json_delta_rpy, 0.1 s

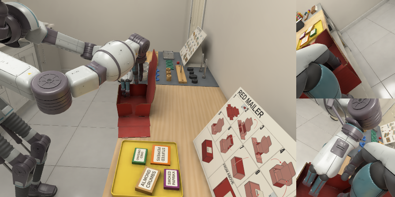R 752 86 992, 0 -1 -100, 5 100 -1, 30, tips 22 33 153, 30 83 155, 6 84 154. L 685 130 885, 1 -1 -100, 2 100 -1, 30, tips 21 -33 153, 30 -83 155, 6 -84 154. Base. Camera 847 -1011 1460, -3 88 -47, 100 4 3

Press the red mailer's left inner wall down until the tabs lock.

{"right": {"position": {"x": -0.7, "y": -0.8, "z": 0.1}}}
